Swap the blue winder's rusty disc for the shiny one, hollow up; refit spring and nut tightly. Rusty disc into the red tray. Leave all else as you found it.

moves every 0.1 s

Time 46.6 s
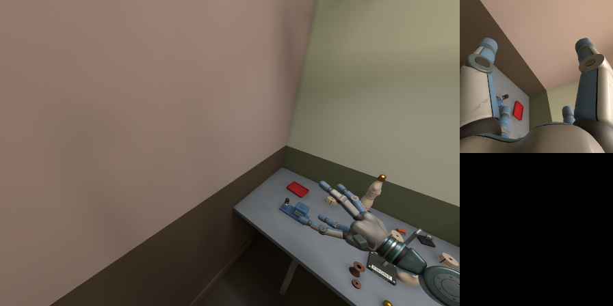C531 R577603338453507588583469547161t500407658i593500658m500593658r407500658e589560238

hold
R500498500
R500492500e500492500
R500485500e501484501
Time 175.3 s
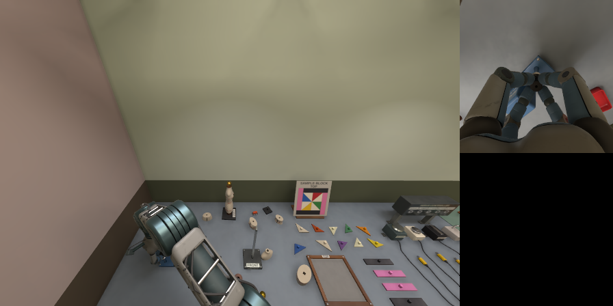C531 R418695345500600500514500599015t500483656i518500657m500517656r483500656e463588307

R500499500501555500500
R500499500500554500500
R500499500500554501500
R500499500500555500500
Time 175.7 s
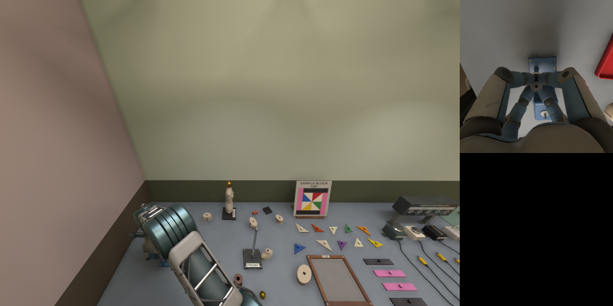C531 R418695345500600500580500559015t500483656i518500657m500517656r483500656e462588305

R500499500500555500500
R500499500500554500500
R500499500500554500500
R500499500500553500500
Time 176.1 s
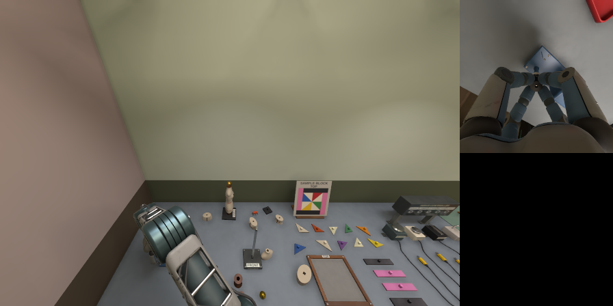C531 R418695345500600500599500484015t500483656i518500657m500517656r483500656e462589304

R500499500500544500500
R500499500500531500500e499503494
R500499500500516500500
R500499500501506500500t500517491i472499483r526499483
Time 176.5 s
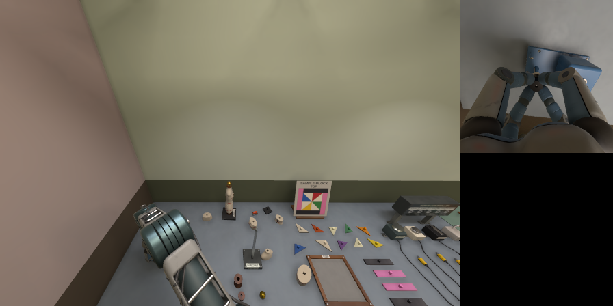C531 R418695345500600500580500440015t500483656i518500657m500517656r483500656e461591303

hold
hold
R500499500500499500500t500513493i479499488m500479488r520499488
R500499500500498500500t500505498i492500497m500492497r507500497
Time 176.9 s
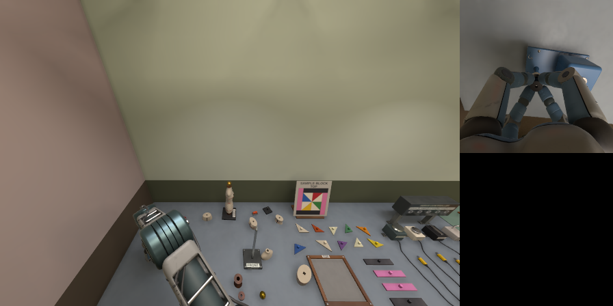C531 R418695345500600500580500440016t500483656i518500657m500517656r483500656e461590302

R500499500500495500500t500499500i501500500m500501500r499500500
R500499500500488500500t500497500i503500500m500503500r497500500
R500500500500471500500t500495499i505500499m500505499r495500499
R500500500500455500500
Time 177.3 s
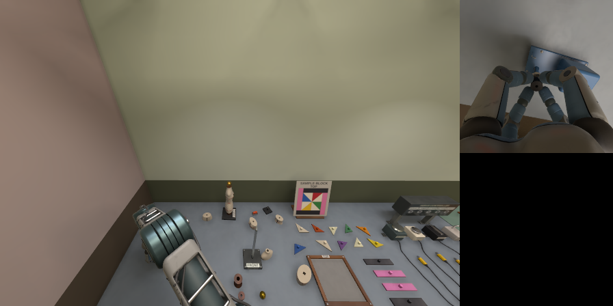C531 R418695345500600501591500458023t500479656i521500657m500521657r480500657e461590302

R501500500499448500500t500498500
R501500500499446500500t500499501i502500501m500502501r498500501
R501500500500445500500t500498501i502500501m500502501r498500501
R500500500500445500500m500502501
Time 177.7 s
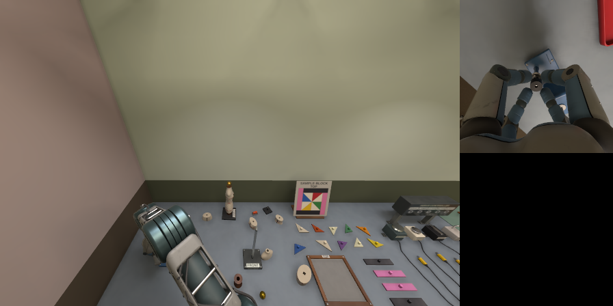C531 R418695345500600500594500534029t500476657i524500657m500524657r476500657e462589304

R500499500500446500500
R501500500500446500500
R501500500500446500500
R500500500500445500500
